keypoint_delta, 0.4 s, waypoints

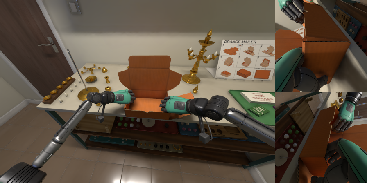R 166 410 317, 14 81 56, -97 0 23, 45, tips 15 16 125, 21 77 126, 4 76 126, -12 78 121, -27 80 110. L -61 436 417, 19 70 69, -98 14 13, 4, tips 17 -38 123, 21 -57 124, 5 -58 124, -12 -59 122, -27 -61 109. Base. Head 7 33. Camera 1287, -1 66 75, 100 2 0

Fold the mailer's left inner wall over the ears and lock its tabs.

R500501501481500505517499496t500509500i500489500m499489500r500491500l500494500 L501503499504499500496500501t503479491i499508497m500512493r501506498l501502499 B500500500 E497501
